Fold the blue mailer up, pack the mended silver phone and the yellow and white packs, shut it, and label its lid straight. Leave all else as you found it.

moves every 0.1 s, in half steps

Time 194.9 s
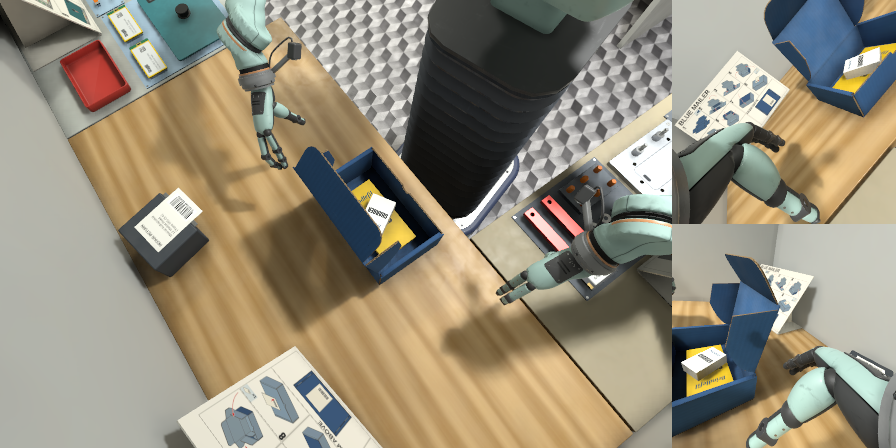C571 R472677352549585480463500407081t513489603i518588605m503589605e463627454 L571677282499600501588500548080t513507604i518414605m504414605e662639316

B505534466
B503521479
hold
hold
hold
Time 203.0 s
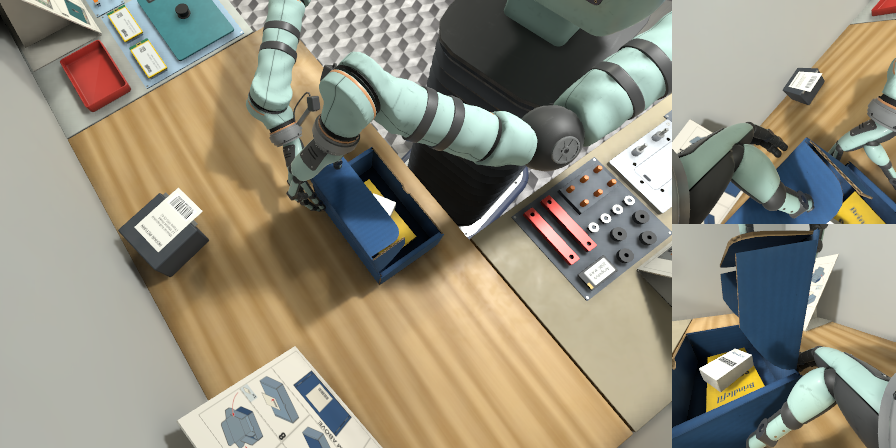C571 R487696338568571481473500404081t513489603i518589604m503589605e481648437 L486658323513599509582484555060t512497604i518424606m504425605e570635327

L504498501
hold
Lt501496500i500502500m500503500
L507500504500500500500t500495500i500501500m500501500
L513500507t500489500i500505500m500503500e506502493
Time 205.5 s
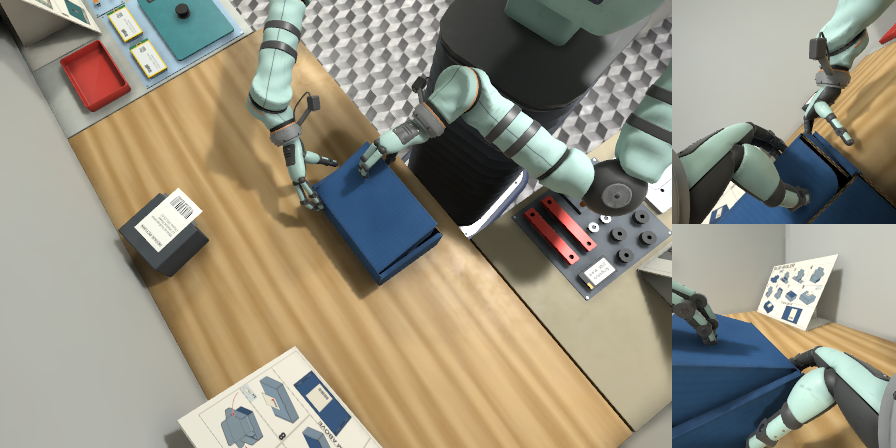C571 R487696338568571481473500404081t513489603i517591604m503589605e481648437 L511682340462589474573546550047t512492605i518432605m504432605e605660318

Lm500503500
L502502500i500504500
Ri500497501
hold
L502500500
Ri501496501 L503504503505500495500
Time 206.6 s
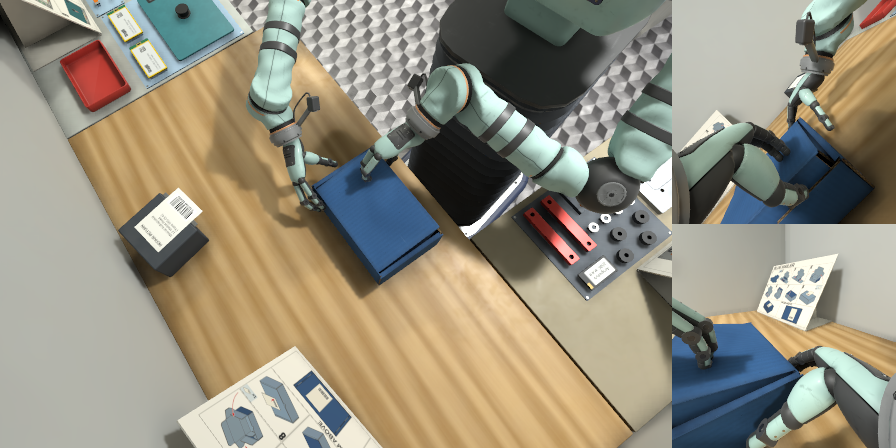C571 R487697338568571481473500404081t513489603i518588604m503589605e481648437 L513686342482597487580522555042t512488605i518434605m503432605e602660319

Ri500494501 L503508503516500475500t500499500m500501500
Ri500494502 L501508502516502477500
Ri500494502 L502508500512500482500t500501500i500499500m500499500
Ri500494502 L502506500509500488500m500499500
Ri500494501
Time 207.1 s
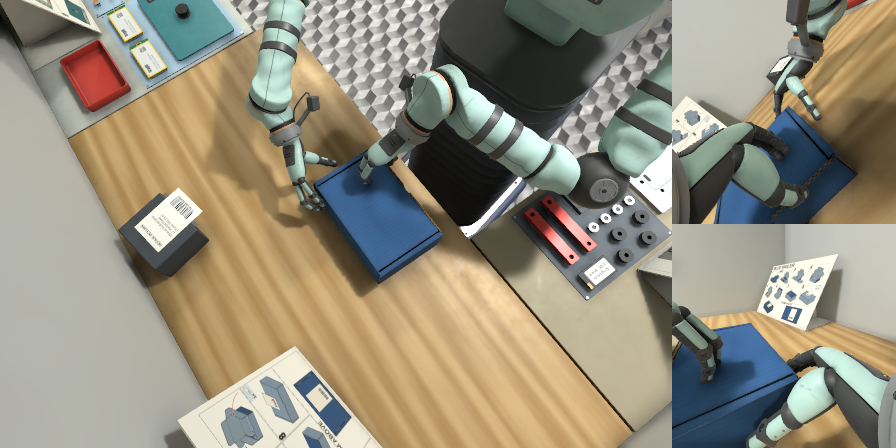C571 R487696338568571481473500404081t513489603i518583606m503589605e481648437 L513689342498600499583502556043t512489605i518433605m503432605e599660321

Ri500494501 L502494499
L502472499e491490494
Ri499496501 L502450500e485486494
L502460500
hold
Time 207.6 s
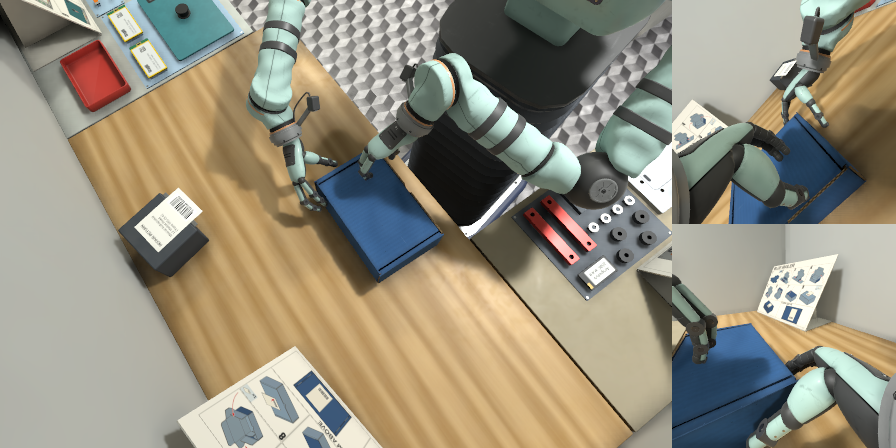C571 R487696338568571481473500404081t513489603i517579607m503589605e481648437 L513682342498600499583502556044t512489604i518433605m503432605e597658320

Ri500498500
Ri500499500
R502494500501498502500t500503501i500500501m500497500 L502496499500502500500t500497500i500503500m500503500
R492484498509482514500t500508501i500504499m500492500 L503488495497514503500t500495500i500505500m500505500
R485474494516466528500t500511501i501504499m500488500 L505482487494528509500i500505500
R479468491518460535500t500512501i501504499m500488500 L507482481495534513500t500495500i500505500m500505500
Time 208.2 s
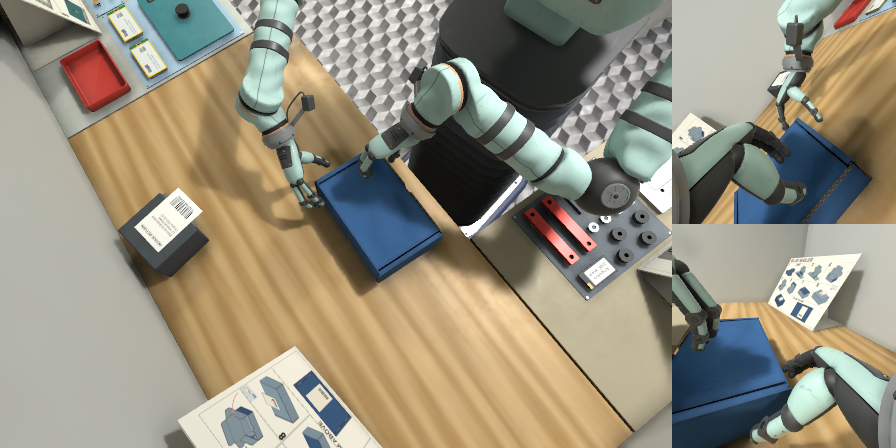C571 R484694337559580497489504401071t513498605i518583606m503580605e480643432 L513680340494600497590507544035t512485605i518437605m503437605e599656317

R477470495516458539500t500512500i500503499m500488500 L505482477497536514500t500496500i500505500m500505500
R476472498512458538500t500512500m500488500 L506484475497534514500t500496500i500505500m500505500
R475474500510458537500t500511500i500501500m500488500 L506488473497534514500t500496500i500506500m500505500
R475478502507456539500t500511500m500488500 L507490471497536514500t500496500i500506500m500505500
R475480502505456538500t500510500m500495500 L505490468499536514500t500496500i500506500m500505500
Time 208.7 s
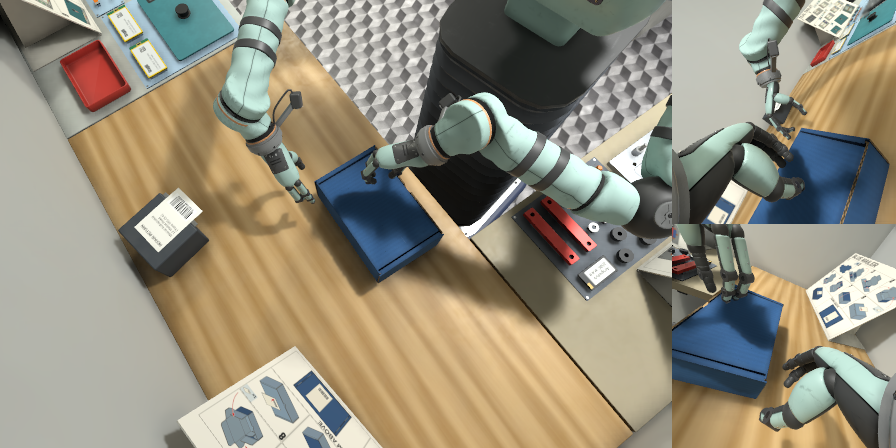C571 R475688338523595522526516405047t513514605i518585605m503563605e478632419 L514677333480598497597520511022t513479605i518445606m503444605e611650306

R474480504502456537500t500502500m500495500e498468473 L506492466501534513500t500495500i500506500m500505500
R474482506500456537500t500502500 L506492466501534513500t500495500i500506500m500505500
R472484506498456536500t500499500m500499500 L506494466501534513500t500495500i500506500m500505500
R471486508498454536500t500506499i500496501m500499499 L506494466503536513500t500495500i500506500m500505500
R471486510502454537500t500501500i500498500m500499500 L504492466505536514500t500495500i500506500m500505500
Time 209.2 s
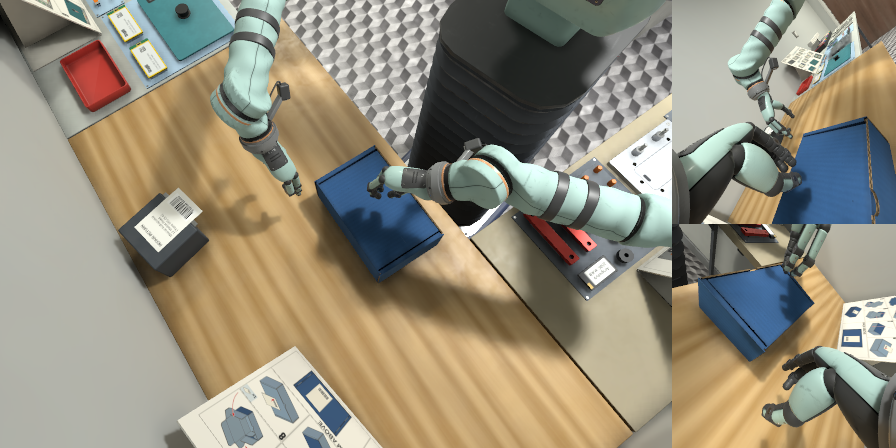C571 R466685339479596521556529422040t513519604i518583606m503560605e477625416 L515676324470595507593531479007t513473605i518454606m503451605e620640297

R471486510504456536500t500502500i500494500 L504492464505534514500t500495500i500505500m500505500
R469488509504456534500i500491499 L503494462505534514500t500495500i500504499m500505500
R467488511504454536500i500490499 L501494461506534512500t500495500m500505500
R469490511504456536500i500490500 L502494464506534512500t500494500
R469490511504456536500i500488500 L504494466507536512500t500497499i500502500m500501500
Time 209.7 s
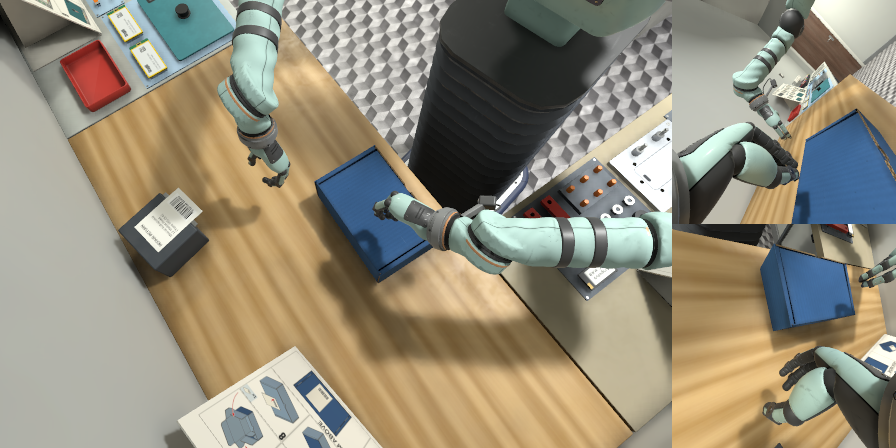C571 R455682341442581507569553451033t513519605i518570605m503559605e476623417 L515675313464590522578543454000t513466605i518457606m503458605e621637296

R467492511504456536500i500488500 L503494468507536512500t501490496i499507497m500503498
R467492511504456536500t500504499i500499500m500499500 L503494470507534512500i499507497
R467494511504456536500t501513497i500497499m500496499 L502494482504520507500t501495499i500503499m500502500
R467494511504454536500t500499500i500496500m500501500 Lm500501500
R469494511504454534500t500503499i500493499m500499499 Lt501496499
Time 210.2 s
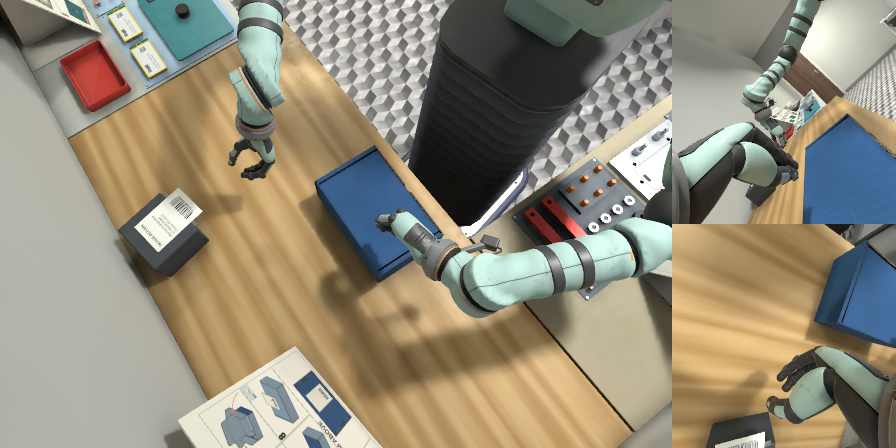C571 R445680342421558478561577483021t513525604i518561605m503557605e474623423 L516674308463587534564550442000t512466605i518459605m503459605e614641299

R467496511504456536500t499493501i500497500m500502500 Lt501497499i500500499m500500499
R465498508504456536500t500496501 Lm501500500
R466500506504456536500
R469502503504456536500 Lt501496499m500501500
R469502503504454536500
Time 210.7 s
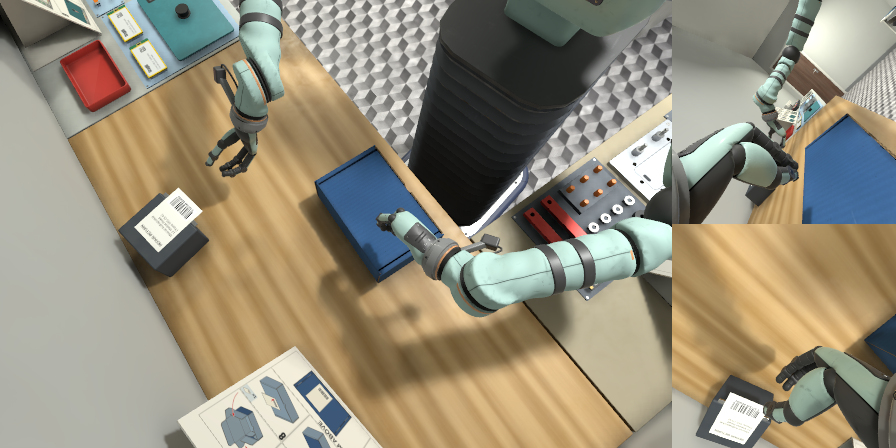C571 R435680342422532446534594507026t513520605i518559605m503559605e472624430 L516674308463587533564550442000t512467605i518460605m504459605e614641299

R469504501502454535500
R470510495500458535500
R471534485490476533500 Lt501496499i500499500
R472550477481492526500 L502498500
R485538484486498515500
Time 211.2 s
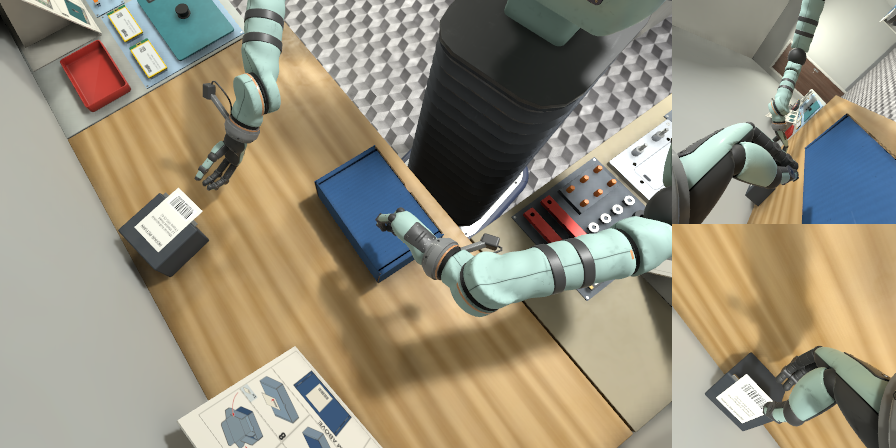C571 R427688337432507427505600506026t513520605i518559605m503559605e475632432 L516674308463587533565550442000t512467605i518460605m503459605e614641299

hold
hold
Lt501497498
hold
hold
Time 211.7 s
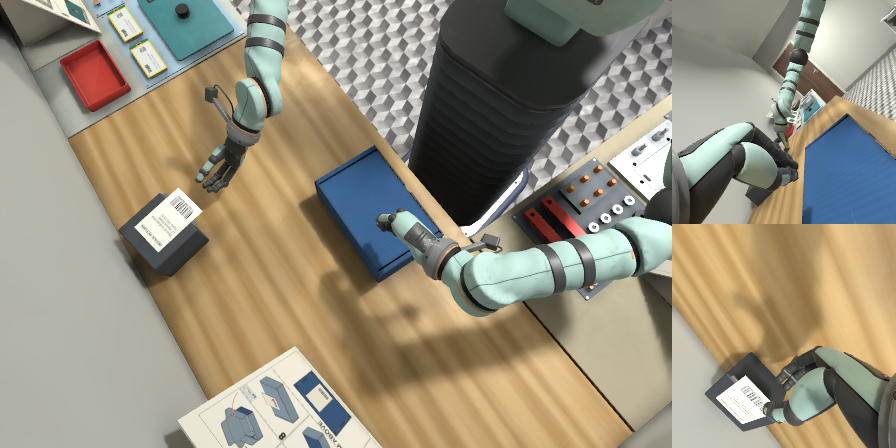C571 R427688337432506427503600504026t513520605i518559605m503559605e476635431 L516674308463587533565550442000t512467604i518460605m503459605e614641299

Lt501495499
L501498502
hold
L501496502
L501496502
Lt500496499
hold
Li501499500
Lt501497499
hold
Lt501498499i500498500
hold
Lt500497499i500499500
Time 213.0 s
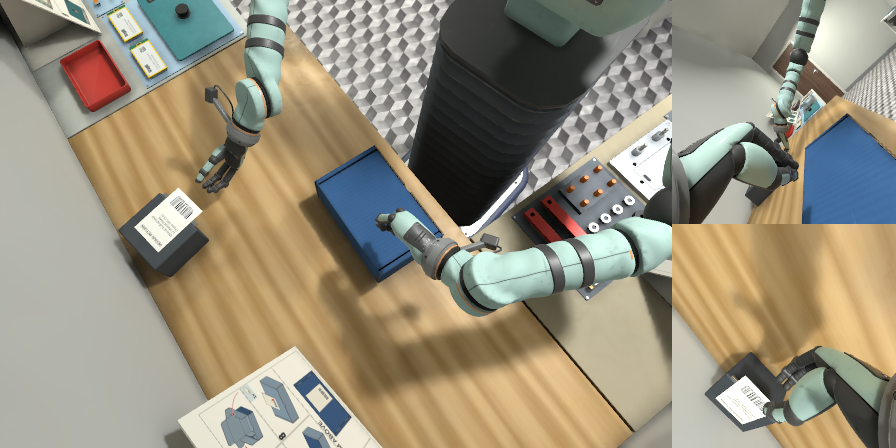C571 R427688337432506427504600504026t513520605i518559605m503559605e476635431 L515674308463587533565550442000t512466604i518460605m503459605e614641299

Lt500496499
hold
hold
hold
Lt501497499
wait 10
Lt501496499
hold
hold
hold
hold
R486508489495500505500t500502499
R471518475492500508500t500508499i500497500m500499500
R470514472495500505500t500503500i500499500
R471504473t500503500i500496500m500496500
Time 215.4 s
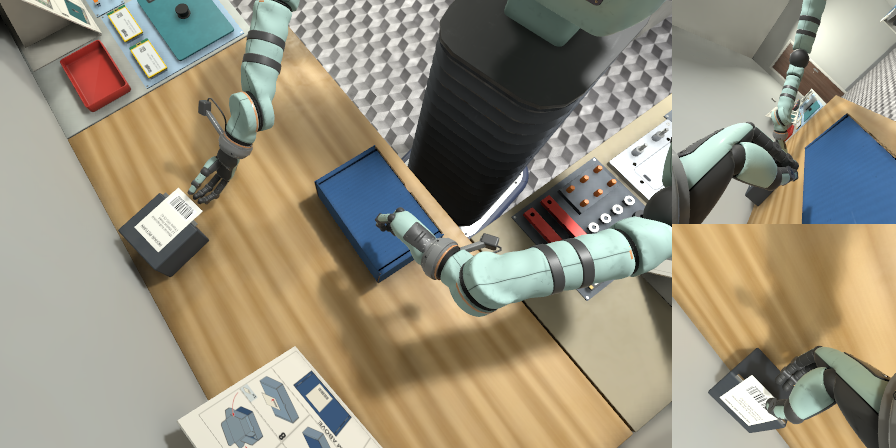C571 R421692332432501427500600500020t513524604i518557605m503558605e479637424 L515674308463587533565550442000t512466604i518460605m503459605e614641299

R479498477i500496500m500496500 Lt500497499
R487496485t500502499i500499500m500499500
R495494495t501512497i500494498m500498499
R500494500t500500501i500499500m500499500
Rt500504499i500496499m500498499
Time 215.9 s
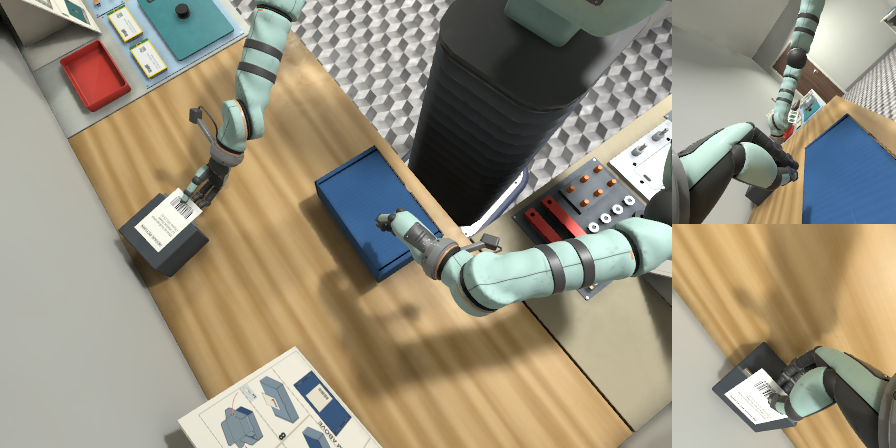C571 R418691328432500427500600500011t513529604i518552604m503554604e481636416 L516674308463587533565550442000t511467604i518460605m503459605e614641299

Rt501510496i499492498m500495499
Rt500501501i500498501m500497501
hold
Rt499491503i501501502m500497501
Ri500496500m500495500
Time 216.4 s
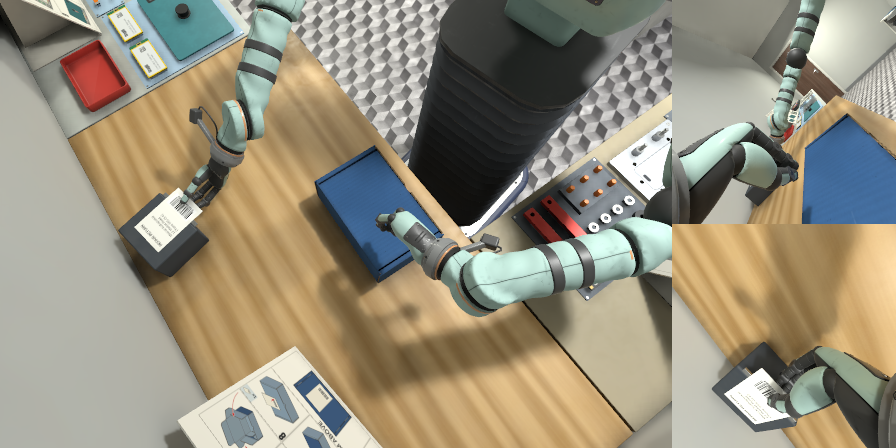C571 R418691328432500427500600500008t513529605i518550605m503550605e482636416 L515674308463587533565550442000t511467604i518460605m503459605e614641299

Ri500495500m500495500 Lt501496499
Ri500495500m500495500
Ri500495500m500495500
Rt501511497i500495498m500498499
Rt502524491i499487493m501494496 Lt501497499
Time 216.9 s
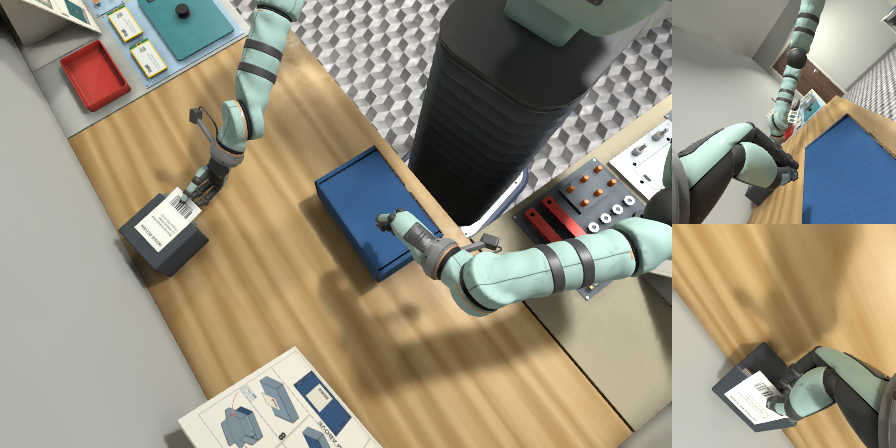C571 R418691328432500427500600500000t513530604i518542605m503543605e482636416 L515674308463587533564550442000t511466604i518460605m503459605e614641299

Rt500506500i500499500m500498500
R505490505t500504499i499496499m500499500
R506484508t501516493i496489495m500494498
R510476511t504528484i497480488m501489493
R515464516t504529483i497480488
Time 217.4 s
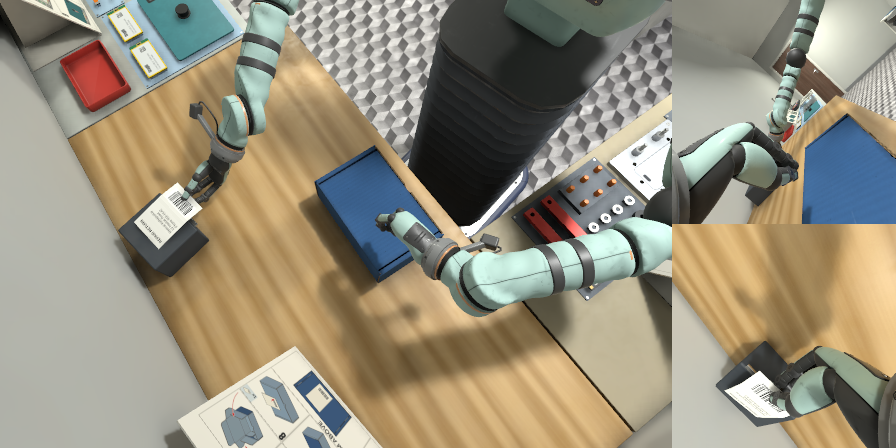C571 R419688329432501427500600501000t513534603i519540604m503542604e480635419 L515674308463587533564550442000t512466604i518460605m503459605e614641299

R518442519503500495500t505530483i496480488m501488493
R518428521509500490500i497479488
R513450513508500494500
R507480506
R502494500
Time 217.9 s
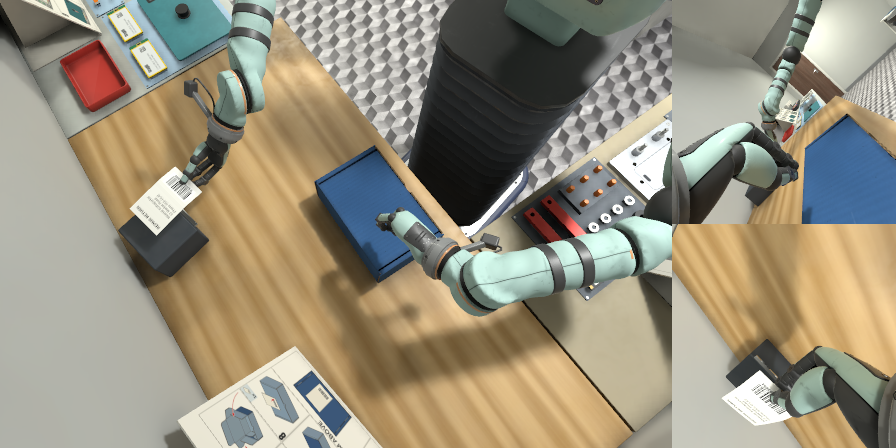C571 R422677333432507427504600505000t513534603i518540605m504542605e474627427 L516674308463587533564550442000t512466604i518460605m503459605e614641299

Lt501496499
hold
hold
hold
hold
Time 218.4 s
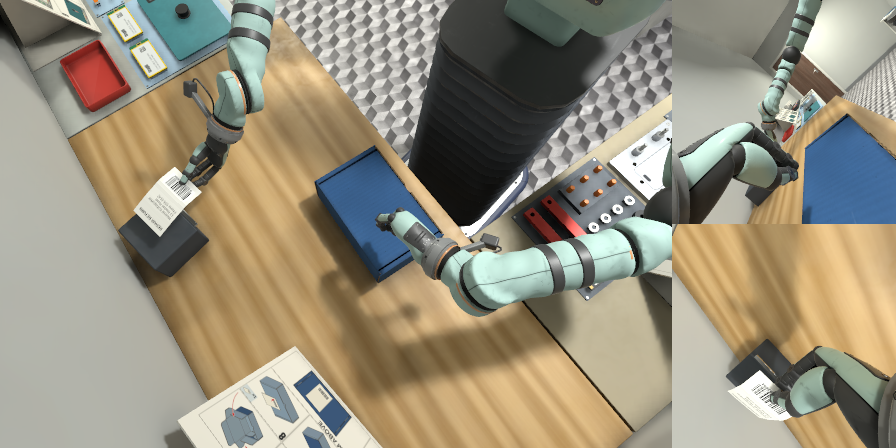C571 R422677333432507427505600505000t513534603i518540605m504542605e474626427 L515674308463587533564550442000t512466604i518459605m503459605e614641299

hold
hold
hold
hold
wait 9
Rt506529483m500488492
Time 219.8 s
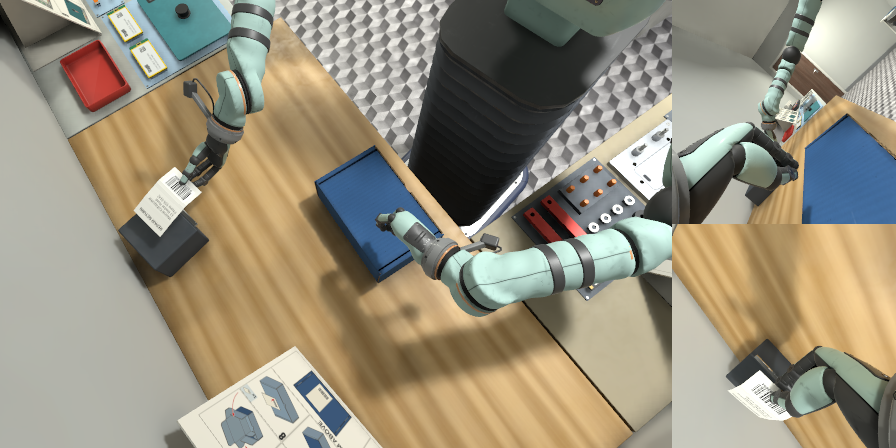C571 R422678332432507427505600505000t513534603i518540605m504542605e474626427 L515674308463587533565550442000t512466604i519459605m503459605e614641299

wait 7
Li500501500
hold
hold
hold
Lt501496499i499502499
hold
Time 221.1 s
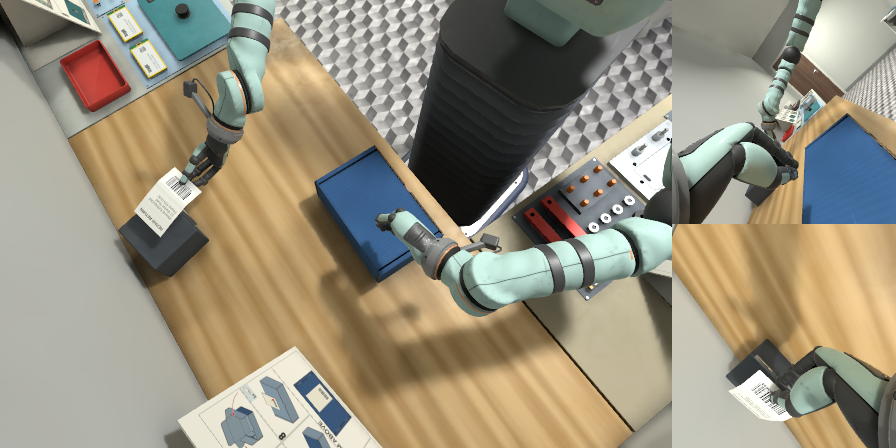C571 R422678332432507427505600505000t513534603i518540605m504541604e474626427 L515674308463587533565550442000t512465604i519458605m503459605e614641299

R505496503
R536492502502502499500 Lt501496499
R576484499503506495500
R597478498503506495500
R603478499503506497500
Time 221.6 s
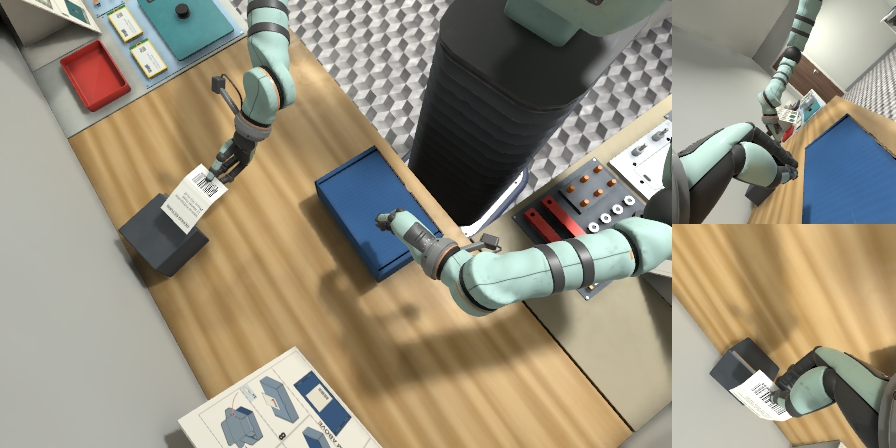C571 R438675333430511430508599507000t513534603i518540605m504541604e473626429 L515674308463587533564550442000t512465604i518458605m503459605e614641299

R603480497503506495500
R601480497503508495500
R601480497505508495500
R601480497505506495500
R603480497503506495500
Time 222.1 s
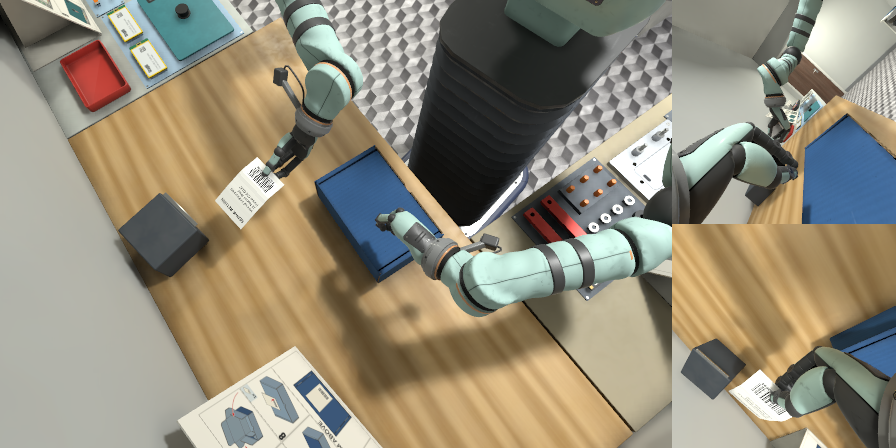C571 R465671333426517435513599511000t513534603i518540605m504541604e475628426 L515674308463587533564550442000t512465604i518458605m503459605e614641299

R603482497503508495500
R603484497505508495500
R603484497505508495500
R603486497503508495500
R601490499503508495500
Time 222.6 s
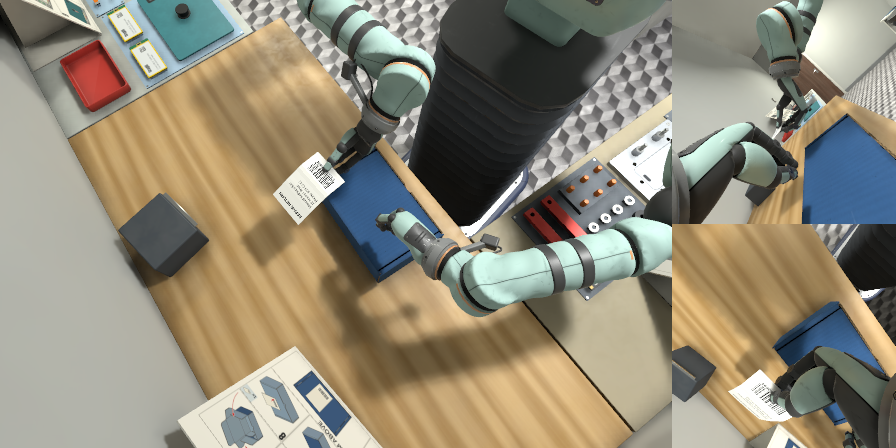C571 R493668333423523441519597513000t513534603i518540605m504541604e481631413 L516674308463587533564550442000t512465604i518458605m503459605e614641299

R603496499506508493500
R601504499506508493500
R595520500506510493500t506528484m500487492
R584536499506510493500
R555528501503506495500
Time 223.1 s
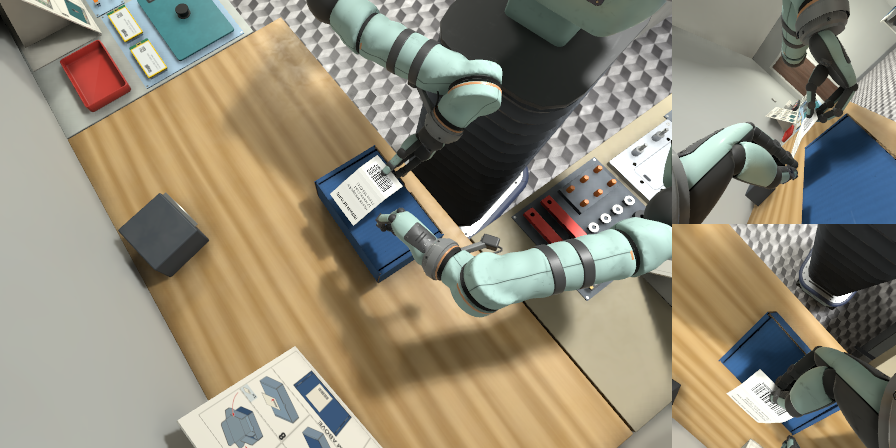C571 R517673332420530449525595516000t513534603i518540605m504541604e494635398 L516674308463587533564550442000t512465604i518458605m503459605e614641299

R520510503
hold
hold
hold
hold
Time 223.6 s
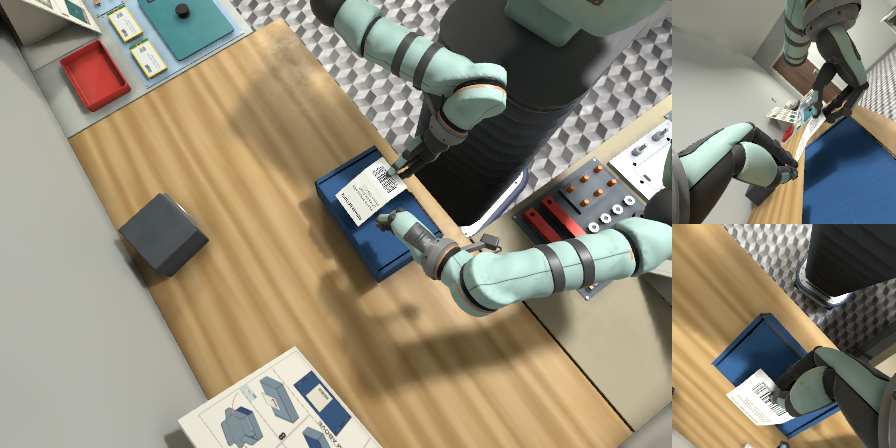C571 R518674333420531449526595516000t514534603i518540605m504541604e495636397 L516674308463587533564550442000t512465604i518458605m503459605e614641299

hold
R501496504
hold
hold
R495502503504500501500
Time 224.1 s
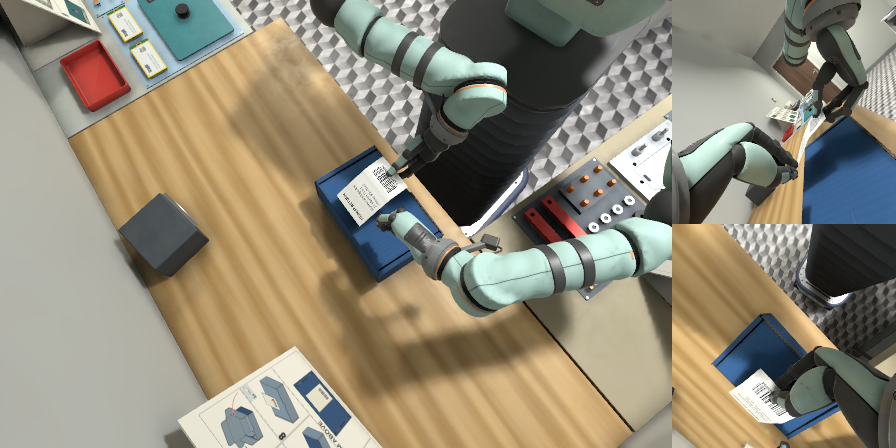C571 R518674333420531449526595517000t514534603i518540605m504541604e495636397 L516674308463587533564550442000t512465604i518458605m503459605e614641299

R491508504508500500500 L499498506
R491514502506500499500 L486506517
R494516501505500497500 L470514532
R496516501 L462516538
R498516501501500496500 L460516538
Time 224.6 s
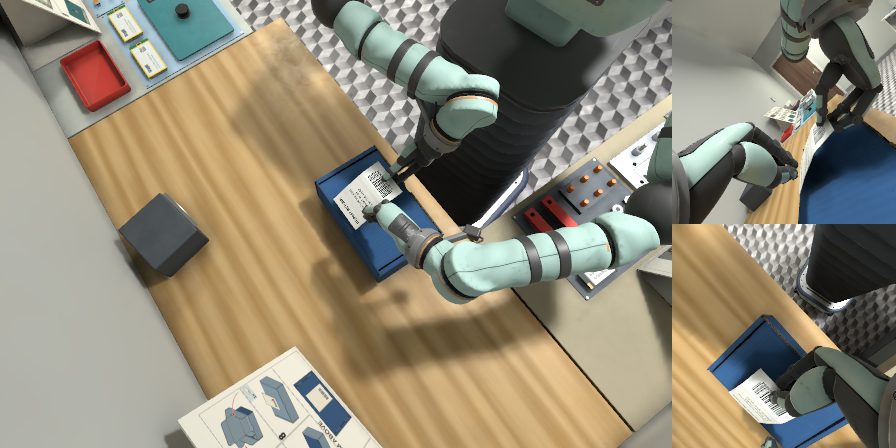C571 R516679332420535451528594522000t514534603i518540605m504541604e496637397 L509678314463587534564550442000t512465604i518458605m503459605e609643302

R501516502503500495500 L462518538
R507514506504500493500 L465520537
R508512508504500493500 L477530529
R507508506 L486538523e479514520
R503504503500500498500 L495532513
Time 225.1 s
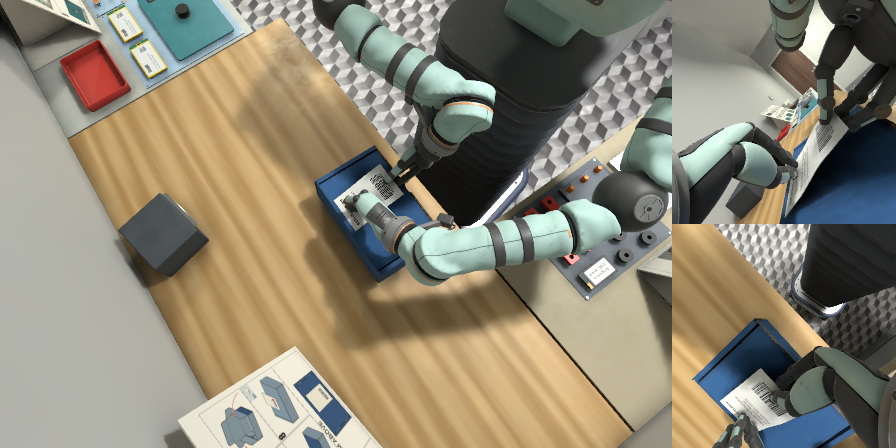C571 R518683333422540452532591524000t514534603i518540605m504541604e496639398 L502686322463587534564550442000t512465604i518458605m503459605e601647308

L499520506
R501496502 L501512502
Rt503522489i498483491m500491494 L501508502t501494498i499505498m500502499
Rt501508497i499494497m500497498 Lt502488495i499510496m501505497
Rt500499500i500501500m500501500 Lt502484492i498514493m501507496
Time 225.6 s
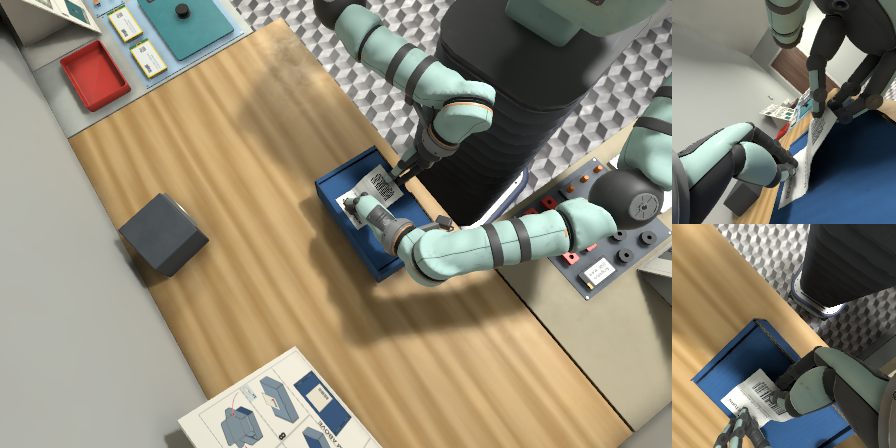C571 R518684333422541452533591524000t514533603i518541605m504541604e496640398 L502689321463587533564550442000t512461603i519458605m504459605e600648309

Rt500499500i500501500 L499504504i498514494
Rt500498500i500502500m500502500
Rt500498500i500502500m500502500
Rt500494500i500508500m500508500 Lt504485493
Rt500492500i500513499m500511500 Lt504484493i502516493
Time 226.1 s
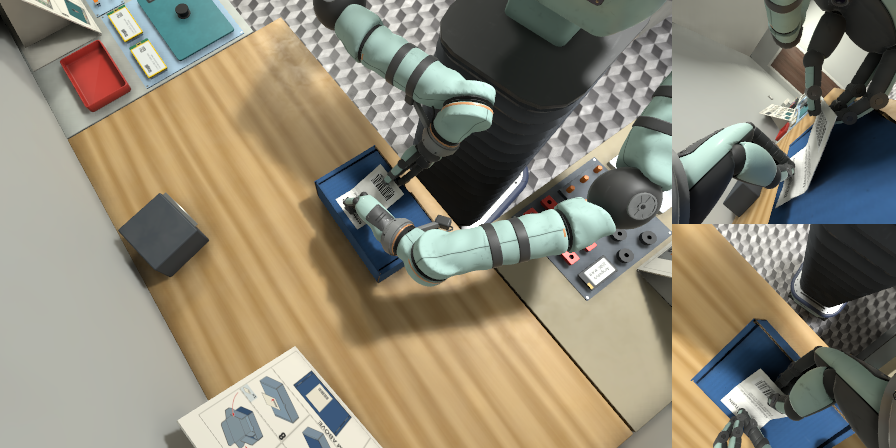C571 R518684333422540452532591524006t513528604i518546605m504547604e496640398 L502689321463587533564550442000t511461602i514456606m504459605e600648309

Rt500495500i500515499
Rt500497501i500512500m499505501 Li501516493
Ri500506500m499502501
Ri500498501 Li497512495
Ri500495501
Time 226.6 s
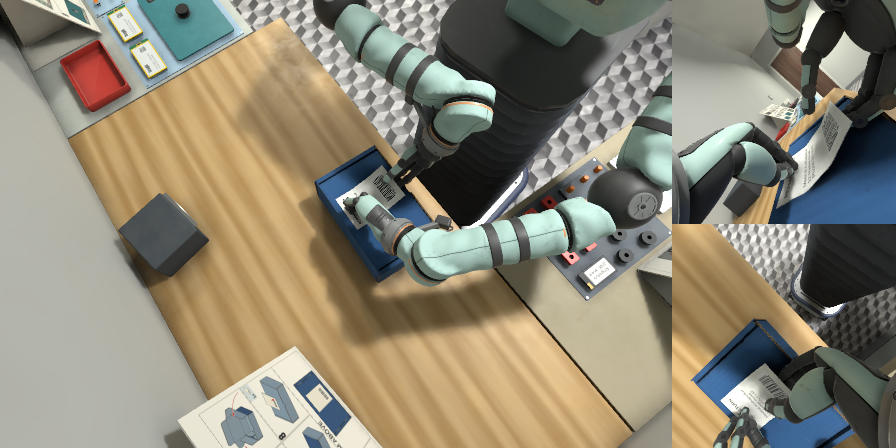C571 R518684333422540452532591524020t513524605i518558605m503555605e496640398 L502689321462587533564550442000t511460603i518459605m504459605e600648309

hold
Lt504487494i499511495m500506497
Rt499498500i500501500m500503500
R505496505 Lt504487494
R510494509m500503500 Lt505485493i501511495
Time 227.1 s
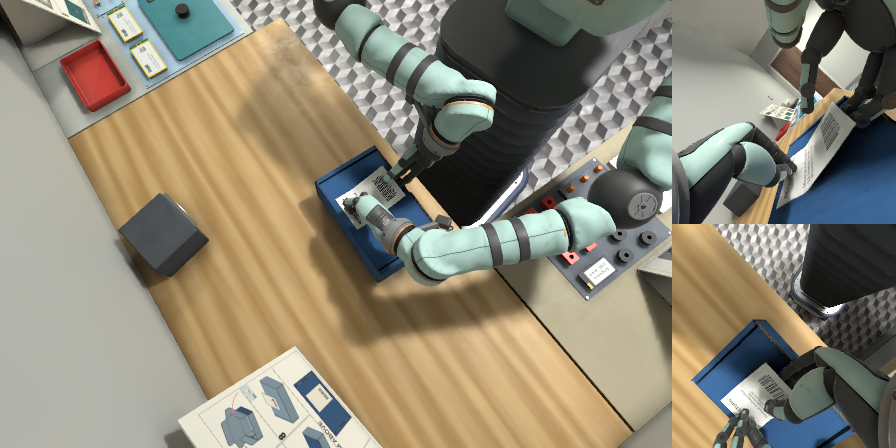C571 R518683334422540452532591524022t513522605i518557606m503557606e496640398 L502689322463587533564550442000t509460602i515461604m503458605e600648309

R518492512
R525488516i500500499m500499500
R532488522500500500500
R539488526500500502500t500498500i500501499m500501500
R548490532497500503500i500502500
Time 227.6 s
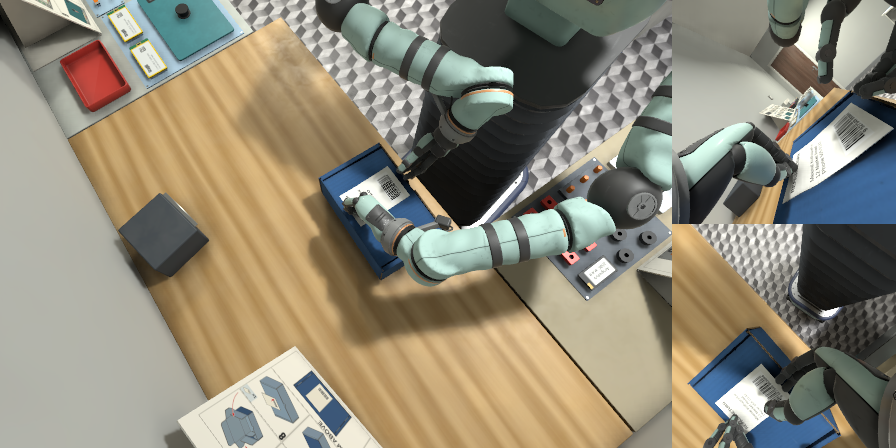C571 R526681339422539451531592524024t512521605i518558605m503557606e497639396 L502689321462587533564550442000t510459602i516461605m503458605e600648309

R550490540497500503500t500497500m500503500 L501500502
R520482556t500493500i500507501m500507500 L501490502
R484476570502502499500t500488500i500512501m500512500e459480527 L503480505
R465472578503502495500t500488500i500512500m500512500e447476543 L513476513
R463472580e446470547 L528484521
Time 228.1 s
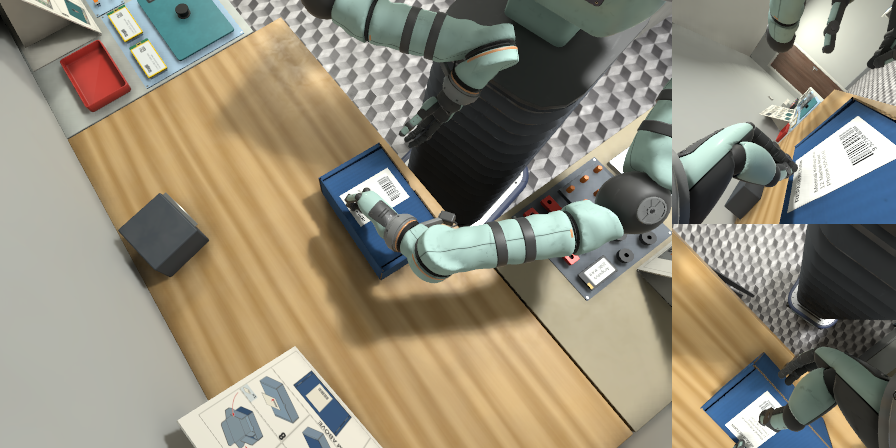C571 R526676356422540451532592524048t512509605i518570606m503570606e491634400 L503686323463587533565550442000t510459602i516461605m503458605e602648307

R465470580505502497500e449468550 L537494525
R468472575505502497500 L536506523
R479484544 L522514513
R492494517 L507518506t504493497i500506497m501504498
L502512500t502501500i502500500m500501500
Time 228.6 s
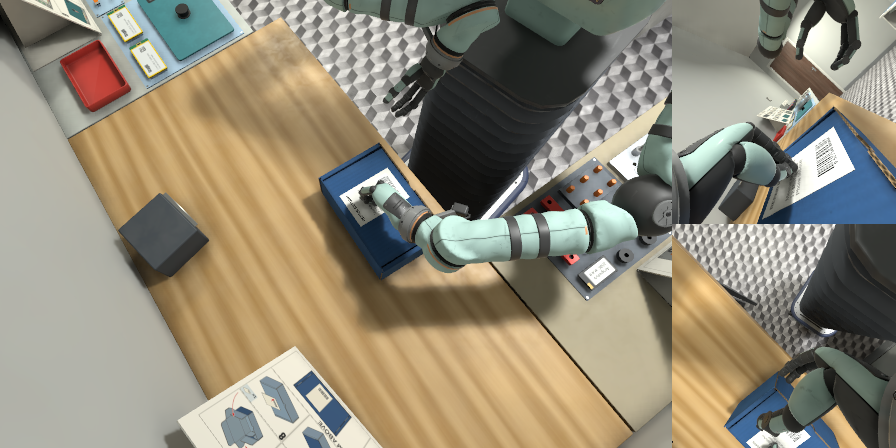C571 R520672368423542452534591525052t512507605i518572605m503572606e482628409 L509689327463587533565550442000t510460602i517460605m503458605e609650306

R500498500 Lt502502500
L501488502t501502500i502500500m500501500
L503478505t502495497i500506498m500503498
L518476512t503487494i498510496m501506497
L532484520t503485493i498512495m501506497
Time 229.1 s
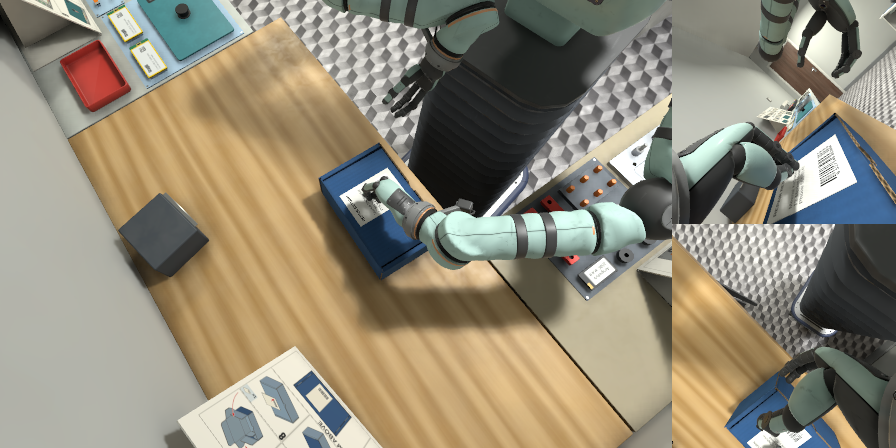C571 R520672368423542452534591525052t512507605i518572605m503572606e482628409 L512686328463587533565550442000t511459601i519462604m502459605e612649305

L539496526
L535506525t504486494i499510495m502507496
L521514515e516508500
L507518506e501508504
L500512500t504493497i502504498m500505497e497506505
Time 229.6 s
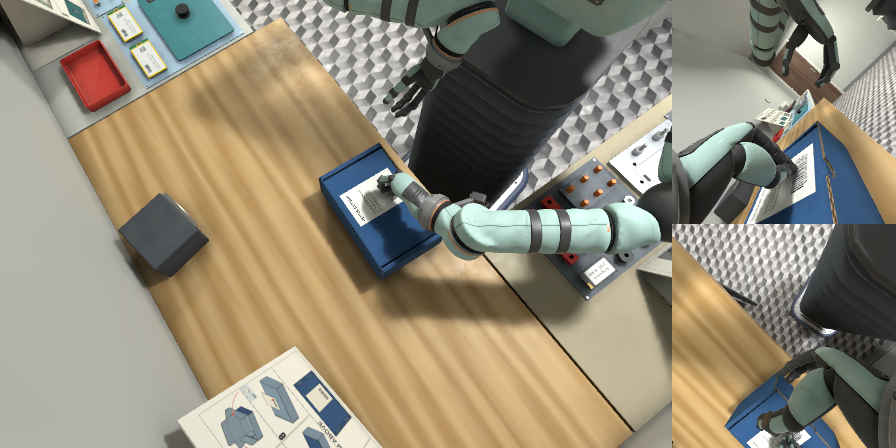C571 R520672368423542452534591525052t512507605i518572605m503572606e482628409 L517689332463587533565550442000t509460602i516462604m504457606e618651304

L500500502t502501500i503498501m499502499
L501482504t502502500i503497501m499501500
L504464499t501503500
L516444483t500510502i502492503m499493502
L526430467t500524503i502478504m499483502
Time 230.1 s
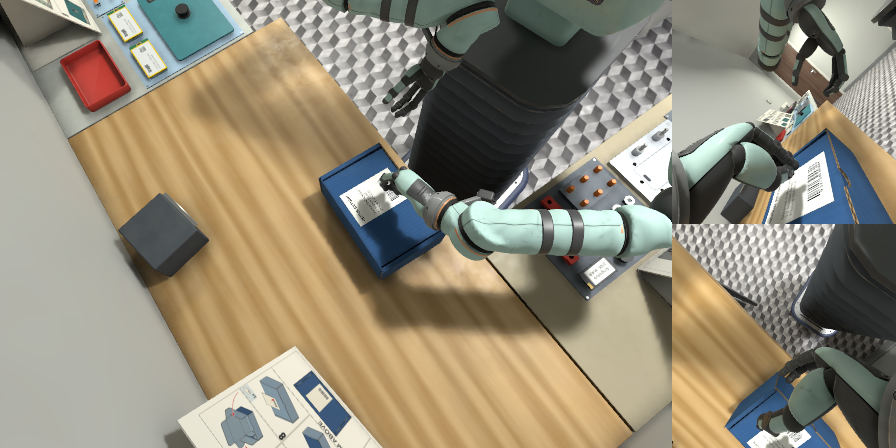C571 R520672368423542452534591525052t512507605i518572605m503572606e482628409 L519680329463587533565550442000t510464602i520457606m503454607e620648302

L533430456t500533502i503468503m499473502
L538436451t500527500i500475500m500476499
L544446445t501516499i498484498
L548458437i497494498m501493498e539468482
L548464435m501498499e536470486
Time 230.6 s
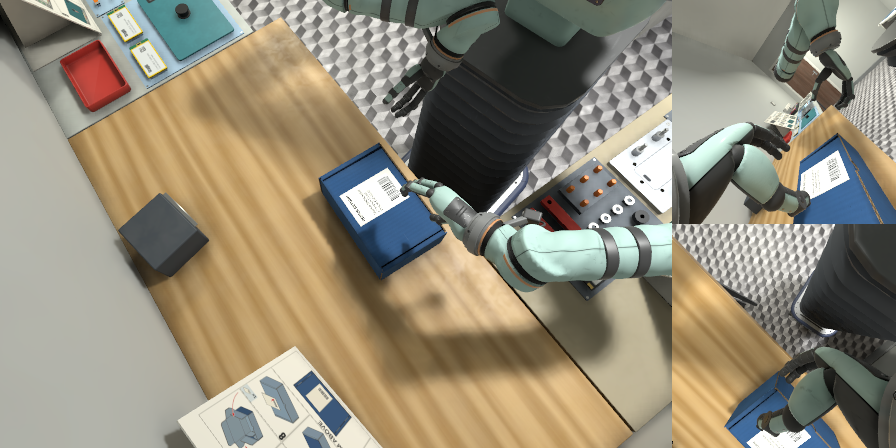C571 R520672368423542452534591525052t512507605i518572605m503572606e482628409 L531666313463587533565550442054t511494604i519428606m503427606e631638296

L545466439t501500500e531474491
L529478464
Lt501499501i499501499m500501499
L500496502
hold
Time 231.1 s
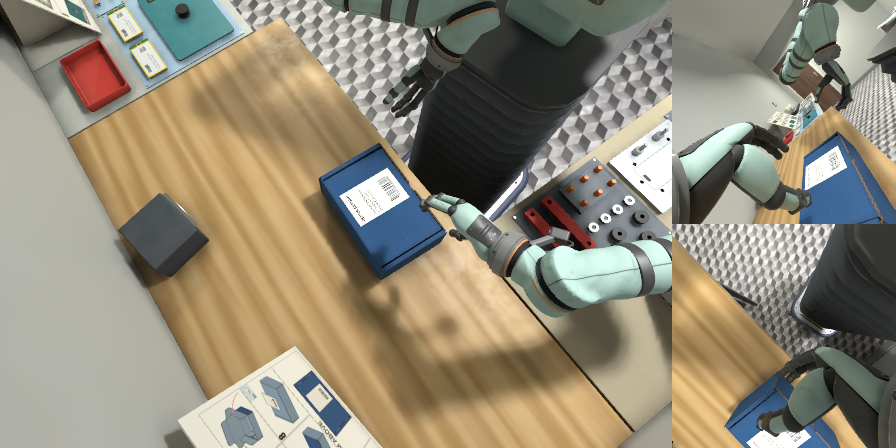C571 R520672368423542453534591525052t512507605i518572605m503572606e482628409 L536663307463587533564550442053t512494604i518428605m503428605e636634294

hold
hold
hold
L499498504
hold
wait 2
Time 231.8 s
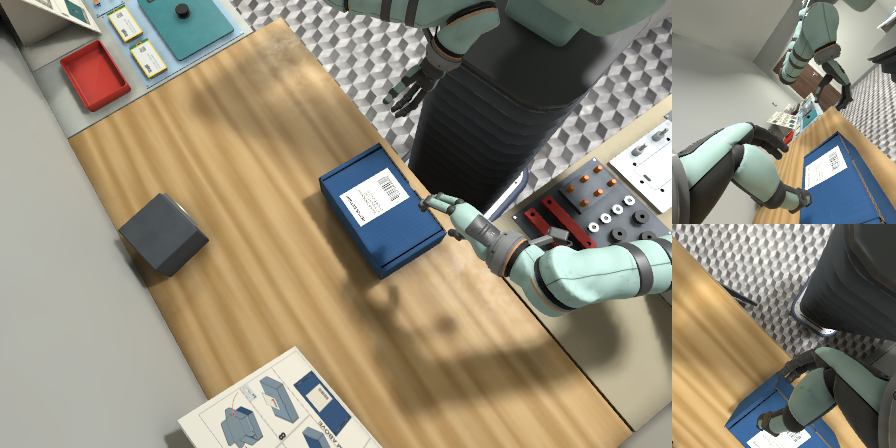C571 R520672368423542452534591525052t512507605i518572605m503572606e482628409 L536663307463587533564550442052t513493604i518428605m503428605e636634294

hold
hold
hold
hold
hold
